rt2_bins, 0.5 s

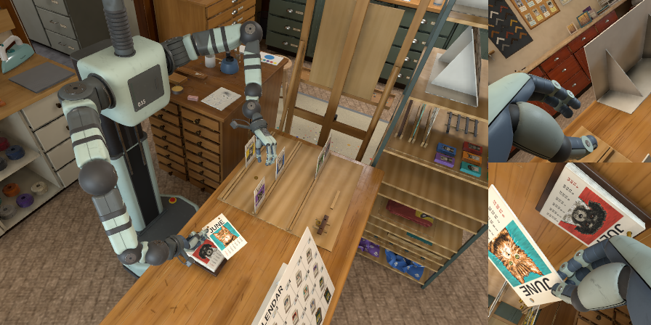R 520 -187 135, 19 98 4, -15 7 -99, 0, tips 13 35 104, 19 45 105, 4 44 105, -8 32 50. L 558 110 256, 27 -43 -86, -90 21 -39, 33, tips 13 -17 104, 20 -62 105, 5 -62 105, -8 -34 55. Base. Camera 915 -620 1048, -37 61 -71, 83 55 4

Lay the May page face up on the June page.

0 121 61 93 99 92 177 255 128 128 128 128 128 128 128 128 128 128 128 128 126 124 100 143 159 169 152 128 128 128 128 128 128 128 128 128 128 128 128 128 128 128
